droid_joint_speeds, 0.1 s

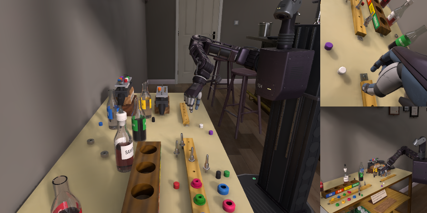R joints 110 39 -116 124 61 -51 65, 463 -37 877, 1 -1 -100, 84 54 0, 17, tips 13 18 105, 13 60 106, 5 36 62, -9 34 56, -18 33 50. Torso joints 550. Base. Camera 870 830 1245, -26 -90 -35, -96 28 -1

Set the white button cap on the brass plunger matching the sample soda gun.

[-0.37, -0.40, -0.08, 0.00, -0.59, -0.08, 0.64, 0.78, 0.000, 0.000, 0.000, 0.000, 0.000, 0.000, 0.000, 0.000, 0.000, 0.000, 0.000, 0.000, 0.000, 0.000, 0.000, 0.023, 0.000, 0.000, 0.00]
